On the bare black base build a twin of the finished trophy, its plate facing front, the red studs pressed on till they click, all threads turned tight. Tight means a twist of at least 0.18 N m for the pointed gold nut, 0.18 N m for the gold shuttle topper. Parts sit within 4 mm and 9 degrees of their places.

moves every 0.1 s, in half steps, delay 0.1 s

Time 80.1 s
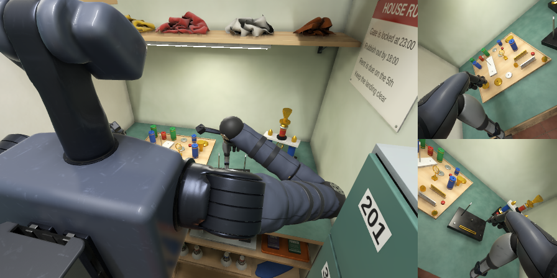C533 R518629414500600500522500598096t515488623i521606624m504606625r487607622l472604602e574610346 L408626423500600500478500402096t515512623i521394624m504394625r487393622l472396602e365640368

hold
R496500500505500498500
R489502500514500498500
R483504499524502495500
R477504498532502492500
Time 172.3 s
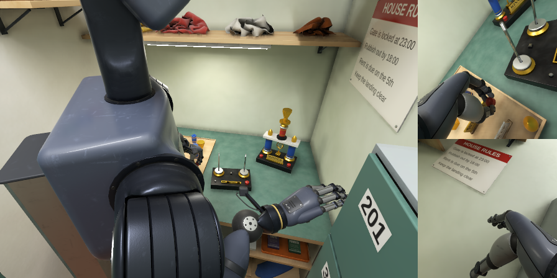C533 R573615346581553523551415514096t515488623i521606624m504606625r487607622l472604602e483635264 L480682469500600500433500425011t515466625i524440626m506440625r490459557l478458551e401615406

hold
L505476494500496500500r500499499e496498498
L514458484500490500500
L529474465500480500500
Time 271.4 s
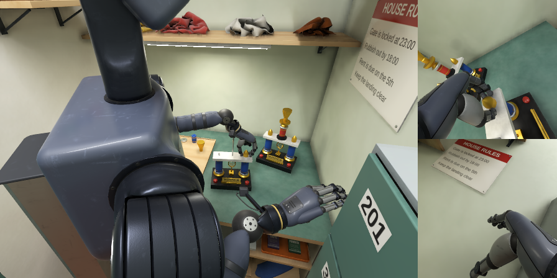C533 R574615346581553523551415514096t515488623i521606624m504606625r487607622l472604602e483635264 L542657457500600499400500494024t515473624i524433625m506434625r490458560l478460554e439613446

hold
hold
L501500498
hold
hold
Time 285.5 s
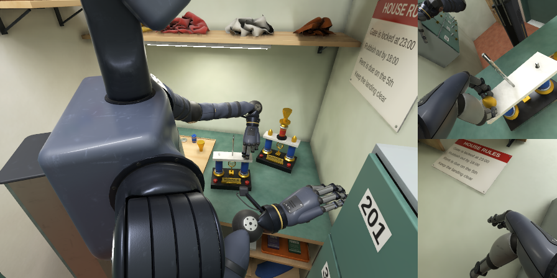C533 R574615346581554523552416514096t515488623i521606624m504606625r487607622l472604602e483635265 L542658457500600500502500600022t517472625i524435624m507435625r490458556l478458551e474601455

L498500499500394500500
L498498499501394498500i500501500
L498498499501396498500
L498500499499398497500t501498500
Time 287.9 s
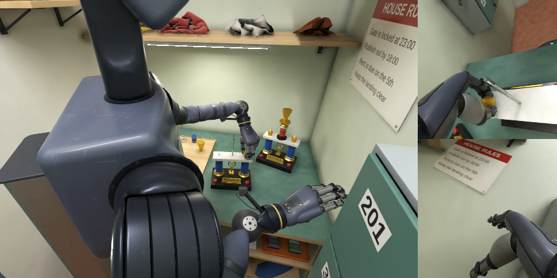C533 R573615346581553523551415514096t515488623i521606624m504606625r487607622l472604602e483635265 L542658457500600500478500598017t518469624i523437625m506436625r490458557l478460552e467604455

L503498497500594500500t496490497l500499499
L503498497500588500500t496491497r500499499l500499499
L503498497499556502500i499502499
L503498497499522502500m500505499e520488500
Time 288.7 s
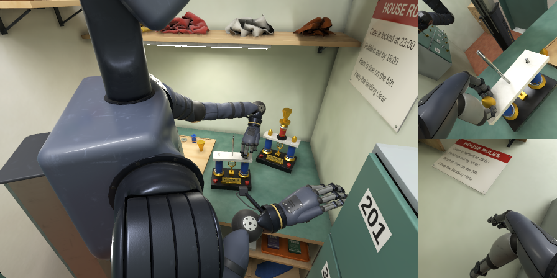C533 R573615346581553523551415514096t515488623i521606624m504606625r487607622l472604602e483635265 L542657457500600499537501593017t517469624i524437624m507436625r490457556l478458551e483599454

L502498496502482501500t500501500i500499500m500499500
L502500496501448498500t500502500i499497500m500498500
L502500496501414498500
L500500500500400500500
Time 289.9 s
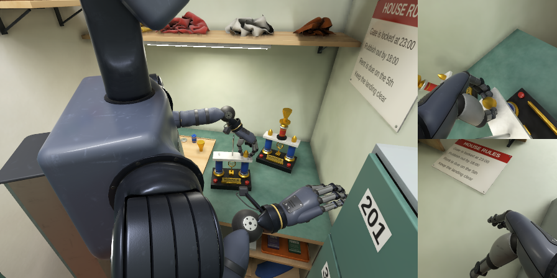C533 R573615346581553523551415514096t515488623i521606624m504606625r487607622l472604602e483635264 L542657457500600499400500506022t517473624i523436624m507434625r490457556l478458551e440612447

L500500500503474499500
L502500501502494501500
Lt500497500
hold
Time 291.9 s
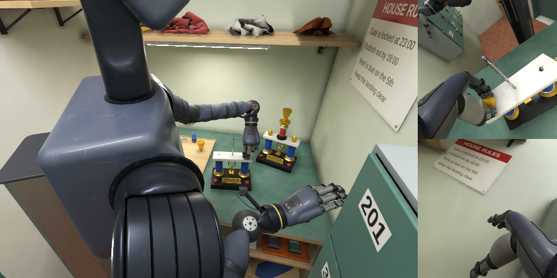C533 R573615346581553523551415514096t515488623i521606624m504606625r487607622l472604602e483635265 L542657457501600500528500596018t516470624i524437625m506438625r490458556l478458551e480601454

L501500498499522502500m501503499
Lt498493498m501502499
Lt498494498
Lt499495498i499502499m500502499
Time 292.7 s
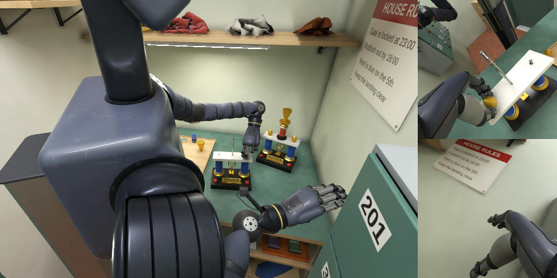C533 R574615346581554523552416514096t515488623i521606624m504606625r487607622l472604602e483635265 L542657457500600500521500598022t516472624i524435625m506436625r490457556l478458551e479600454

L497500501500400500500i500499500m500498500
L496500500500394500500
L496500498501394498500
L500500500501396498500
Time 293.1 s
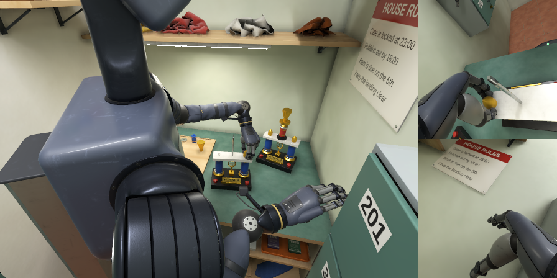C533 R573615346581553523551415514096t515488623i521606624m504606625r487607622l472604602e483635265 L542658457499600501448499585024t515473624i524434625m506434625r490457556l478458551e459604456

L500500500501396498500
L501498498499396497500e419512481
L501498498499396497500e436534461
L500500500501400498500m500499500r500501502l500501501
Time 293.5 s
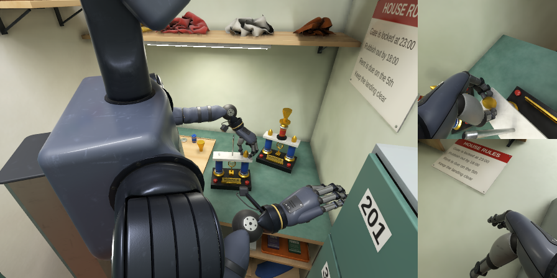C533 R573615346581553523551415514096t515488623i521606624m504606625r487607622l472604602e483635265 L542657457499600499403500524024t515473624i524434625m506434625r490457556l478458551e442608452

L500498500501432498500
Ll500500501
L501500503502494501500r500500501l501500501
hold
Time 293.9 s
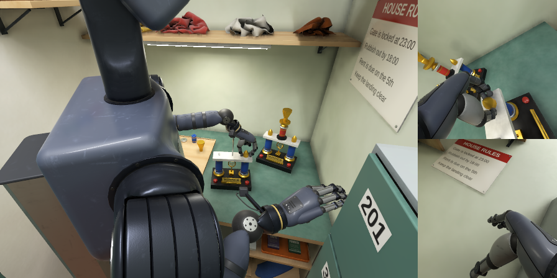C533 R574615346581553523552415514096t515488623i521606624m504606625r487607622l472604602e483635265 L542657457500600500400500494024t516473624i524434625m506433625r490458558l478459553e439611448

L500502500
Lt499500500i500501500m500502500r500502508l501502507
L501500498500506500500t499495499r500502507
L500500500500512500500t501485496i499506499m500506498r500500503l500501503
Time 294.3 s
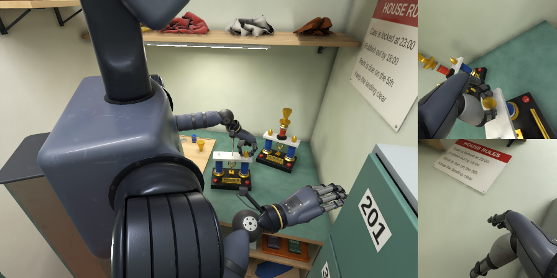C533 R573615346581553523551415514096t515488623i521606624m504606625r487607622l472604602e483635265 L542657457500600500400500496023t515473624i524435625m506435625r490460565l479461558e439611448

L500500500500528500500t502475492i499510497m499510496r500500497l500500498
L502498501500546500500t502474491i499510497m499510496r500500497e514478524
L502500501500566500500t501478492r500500497l501499497
L504500502500582500500t501480493i499508498r500500497
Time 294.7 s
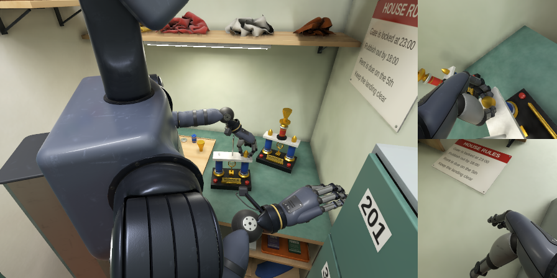C533 R573615346581553523551415514096t515488623i521606624m504606625r487607622l472604602e483635265 L542658457499600500404499528016t516469624i524438624m506437624r490460562l479461556e442607452

L504498502500592500500t500482494i499507498m500508497l501499498
L504498502498594499500t500484495i499506498m500507498r500499497l500500498
L504500500498594499500t499486495i499505498m500506498l500500498
L503498499498594499500t499488496m500505498r500499498l500500498
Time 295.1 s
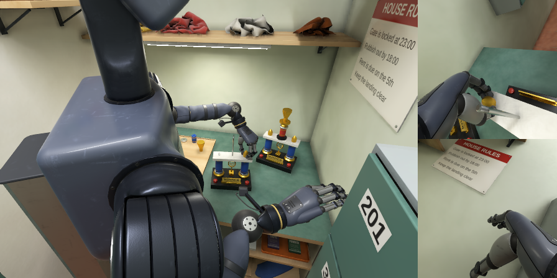C533 R573615346581553523551415514096t515488623i521606624m504606625r487607622l472604602e483635265 L542658457500600500443500582017t517469624i524438624m506437624r490459558l479460553e457604456

L503498499500596500500t498489497i499504499m500504499r500499498l500499498
L505498498500596500500
L503498497500594500500t498487496m500505498r499499499l500499499
L503498497500592500500
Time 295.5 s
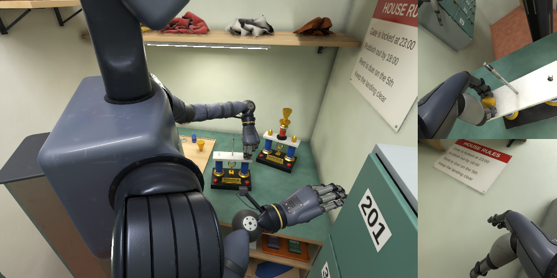C533 R573615346581553523551415514096t515488623i521606624m504606625r487607622l472604602e483635265 L542657457501600500510500600018t516470624i523437625m506437625r490458556l478459551e475601455

L503498497499564502500t498488497m500504498r499499499
L503498497499526502500
Lt498489497
Lr500499500
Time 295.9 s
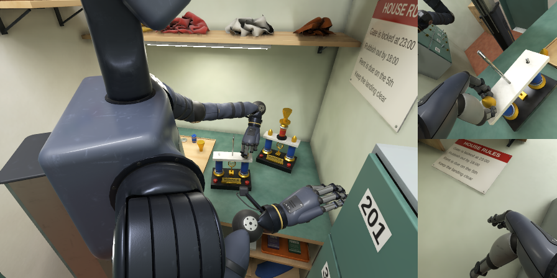C533 R573615346581553523552416514096t515488623i521606624m504606625r487607622l472604602e483635265 L542657457500600500537500593018t516469624i523437625m506436624r489457556l478459551e482599454

Lt498491497i500503499m500504499
L504498495500496500500t499496499i500501500m500502500
L502498495500488500500t500501500i500499500m500499500r500501500
L502500496500456500500t500502500i500498500m500498500e465504511
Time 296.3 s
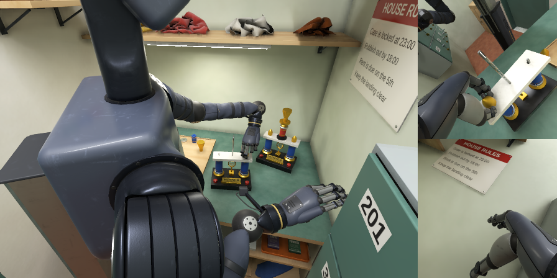C533 R574615346581553523551415514096t515488623i521606624m504606625r487607622l472604602e483635265 L542657457500600500533500594020t517471624i524436625m506436625r490457556l478459551e482600454

L501500498500420500500
L498500499500402500500m500499500
L498500499500396500500
L498498499501394498500
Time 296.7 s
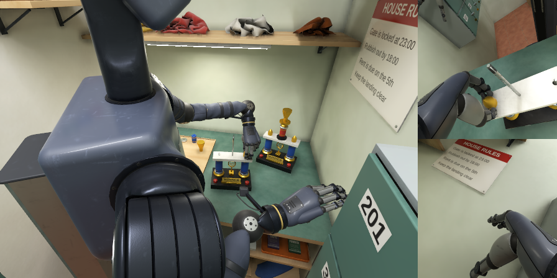C533 R574615346581553523552416514096t515488623i521606624m504606625r487607622l472604602e483635264 L542658457499600500467499594024t516473624i524435625m506434625r490458556l478459551e465602456

L498498499501394498500
L498498499501398498500t501498500
L501500498499400497500t500499500
L502500496499400497500e438538462
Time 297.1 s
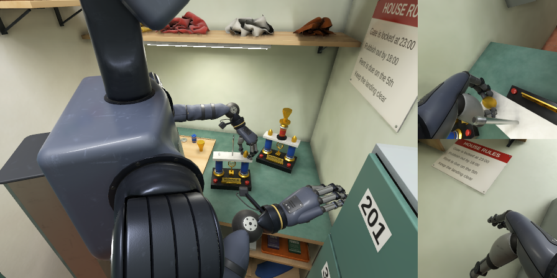C533 R573615346581553523551415514096t515488623i521606624m504606625r487607622l472604602e483635264 L542657457499600500411499545023t516473624i524435625m506434625r490458556l478459551e445602457

L501500498500402500500e459570434
L499500502500424500500
L501498503503464499500
hold
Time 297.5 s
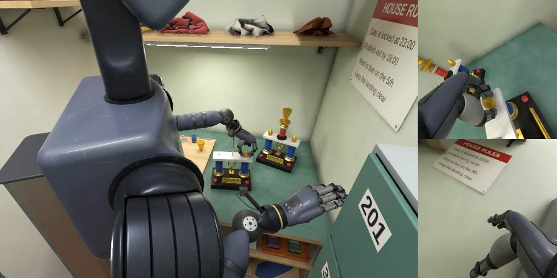C533 R573615346581553523551415514096t515488623i521606624m504606625r487607622l472604602e483635265 L542657457500600500400500495023t516473624i524435625m506434625r490458556l478459551e439612447

hold
L500500500500500500500t501499500
hold
L501500498500502500500t499500500i500502501m500503501r500502510l501502509
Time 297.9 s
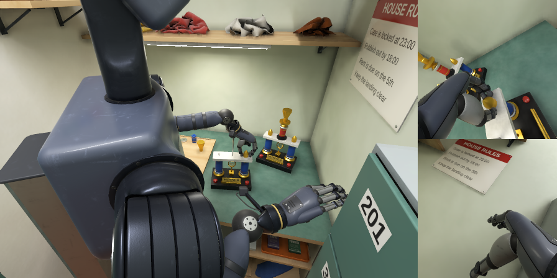C533 R573615346581553523551415514096t515488623i521606624m504606625r487607622l472604602e483635265 L542657457500600500400500494023t516473624i524435625m506434625r490458556l478459551e439612447

L500500500500506500500t499492498i500502499m500503499r500502509l501502508
L500500500500516500500t501482495i499506498m499507497r500500504l500501504
L500500500500534500500i499506498r500500497l500500497
L502500501500552500500t501484495m500506497r500500497l501500497
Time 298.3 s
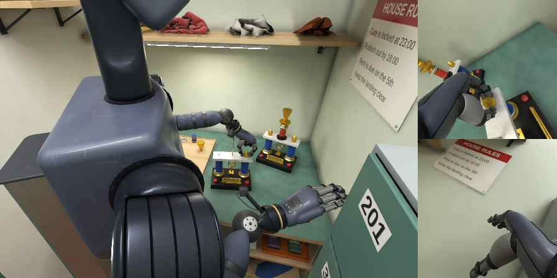C533 R573615346581553523551415514096t515488623i521606624m504606625r487607622l472604602e483635265 L542657457500600500400500508017t516469624i523438624m506436624r490460563l478461557e440610449

L502500501500570500500t500482494i499506498m500508497r500500497l501499498e533476530
L502500501500586500500r500499497l501499498
L503500499500592500500i499507498l500500498
L503500499498594499500r500499497l500500498
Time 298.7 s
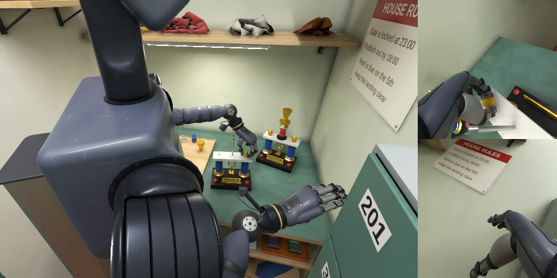C533 R573615346581553523551415514096t515488623i521606624m504606625r487607622l472604602e483635265 L542657457500600501422499562017t517469624i523438624m506437624r490459559l479460554e449605455

L503498499498594499500t498484495l500499498
L503500499500594500500
L503500497500594500500t497485496i499506499m500507498r500499499l500499499
L503498497499594502500t497486496i499505499m500506498l500499499
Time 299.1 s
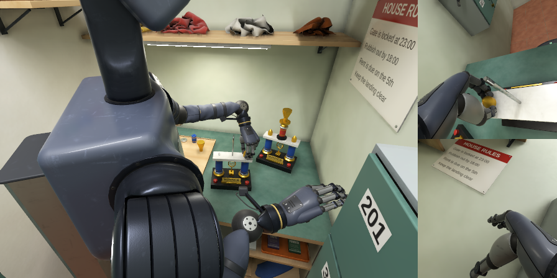C533 R573615346581553523551415514096t515488623i521606624m504606625r487607622l472604602e483635265 L542657457501600500480500598017t517469624i524438625m506437624r490458557l479459552e468603456

L503500497499594502500t497486496r500499499
L503500497500586500500t497488497i499504499m501504499
L503498497502552501500t497491497i499503499m501503499e544482495
L502498496501518503500t496492498i500502499
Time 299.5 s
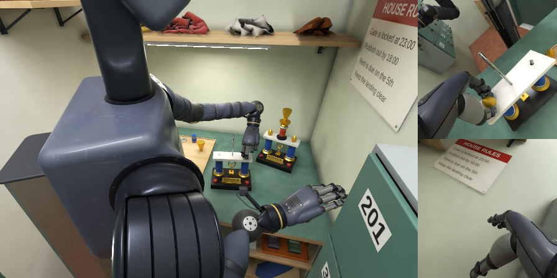C533 R574615346581553523551415514096t515488623i521606624m504606625r487607622l472604602e483635265 L542657457500600500536500593018t517469624i523437625m506436625r490458556l478458551e482599454

Lt496494498i500501499m500502499
L502500496
Lt498496499
L502500496500494500500t500499500i500501500m500501500
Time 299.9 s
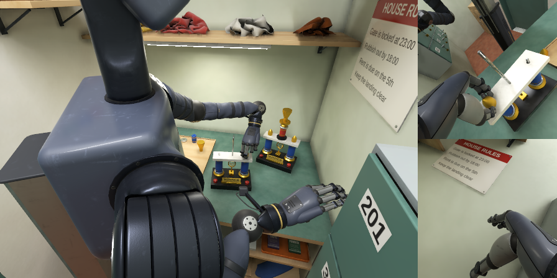C533 R573615346581553523551415514096t515488623i521606624m504606625r487607622l472604602e483635265 L542657457500600500537500593019t515470624i524437624m506435625r490458556l478458551e483599454

L502500496500480500500t501501500i500499500m500499500
L502500496500446500500t501502500i500498500m500498500
L501500498500412500500i500498500
L497500501500398500500
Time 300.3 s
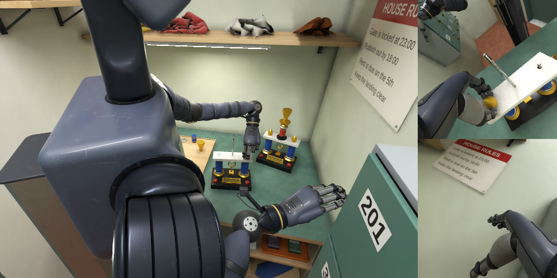C533 R574615346581554523552416514096t515488623i521606624m504606625r487607622l472604602e483635265 L543657457500600500500500600024t516473625i524435625m506434625r490458556l478458551e474601455

L496500500500396500500m500499500
L498500499500394500500
L500500500500394500500
L501500498501398498500
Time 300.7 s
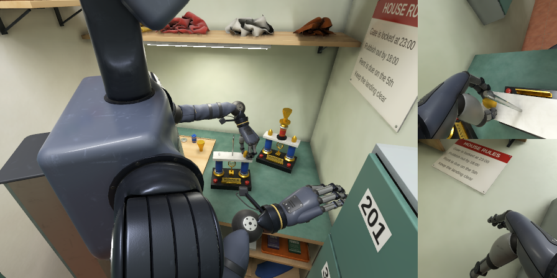C533 R573615346581553523551415514096t515488623i521606624m504606625r487607622l472604602e483635264 L542657457499600500429499571024t516473624i524434625m506433625r490458556l478458551e453603456

L500500496501400498500e423508485
L502498496501400498500e444546453
L501498498501404498500e464566434
L499500502501436498500
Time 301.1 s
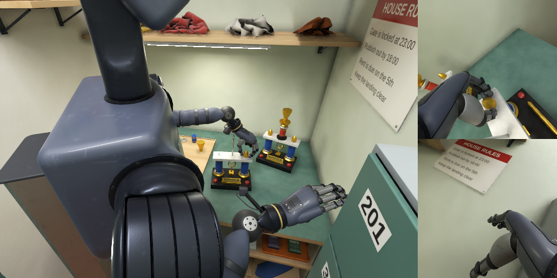C533 R573615346581553523551415514096t515488623i521606624m504606625r487607622l472604602e483635265 L542657457500600500400500505025t516474625i524434625m506433625r490458556l478458551e440611448

hold
L501500503502496501500
hold
L500500500t499499500i500501501m500503500r500502510l501503509
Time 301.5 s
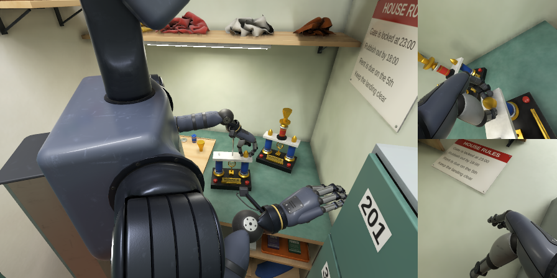C533 R574615346581553523552416514096t515488623i521606624m504606625r487607622l472604602e483635264 L542657457500600500400500495025t517474625i524434625m506433625r490458556l478458551e439613446

L499500497500504500500t499496499i499500500m500501499l501503508
L501500498500512500500t500487497i499504499m500505498r500501505l500501505
L500502500500530500500t501478493i499508497m499508497r500499498l500499498
L502500501500548500500t502471489i498511496m499511496r500500497
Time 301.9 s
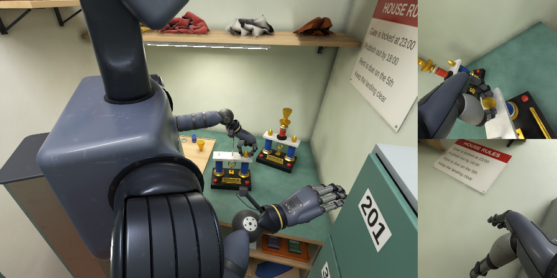C533 R573615346581553523551415514096t515488623i521606624m504606625r487607622l472604602e483635264 L542657457500600500400500506018t516470624i523437624m506436624r490459564l479461558e440611448

L504500502500568500500t502474490r500500497
L504500502500584500500t501475491i499510497m500511496r500500497l501499498e547480527
L504500502500592500500t501477491i499509497m500510496l501499498
L504500502498594499500t500478492i499508498m500509497r500500497l500500498
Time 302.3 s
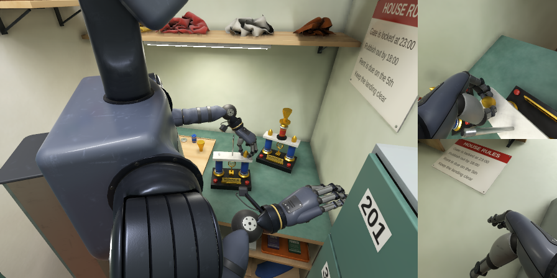C533 R573615346581553523551415514096t515488623i521606624m504606625r487607622l472604602e483635265 L541657457499600501419499559016t517469624i523438624m506437624r490459560l479459555e448606454

L504500502498596499500t499480493i499507498m500507497l500500498
L504498500498596499500t498483494i499506498r499499497l500500498
L505500498500594500500t498484495i499506499m500506498l500499498
L505500498500594500500t498485496i499505499
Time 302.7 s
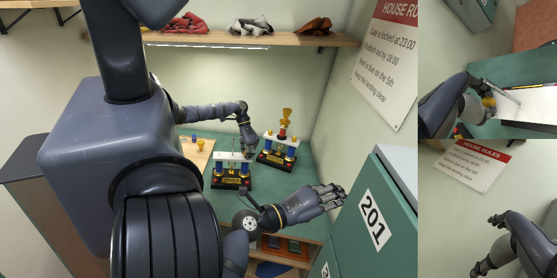C533 R573615346581553523551415514096t515488623i521606624m504606625r487607622l472604602e483635265 L541658457500600500477500597017t517469624i523437624m506437624r490459557l479459552e467603455

L503498497500594500500t498486496r500499499l500499499
L503498497499590502500t498487496i500504499m500505499r500498499
L505500498499560502500t497488496m500504499e553480493
Lt497489497i500503499
